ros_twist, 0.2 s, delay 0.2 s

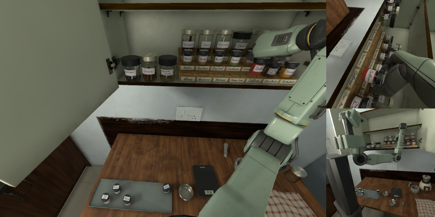R 739 -125 860, 85 -12 -51, 14 99 1, 25, tips 19 25 148, 20 84 150, 8 54 76, -13 52 68. Base. Head 24 38. Camera 109 34 1004, 72 32 -62, 40 -92 0

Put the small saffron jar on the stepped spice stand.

twist: {linear: {x: 0.083, y: -0.011, z: -0.066}, angular: {x: -0.01, y: -0.03, z: -0.05}}
gripper: {position: 0.011}
thumb: {thumb_x: 0.000, thumb_y: 0.000, thumb_z: 0.000}
index: {index_x: 0.000, index_y: 0.000, index_z: 0.000}
middle: {middle_x: 0.000, middle_y: 0.000, middle_z: 0.000}
ring: {ring_x: 0.000, ring_y: 0.000, ring_z: 0.000}
cmd_vel: {linear: {x: 0.000, y: 0.000}, angular: {z: 0.00}}
head: {pan: 0.00, tilt: 0.00}
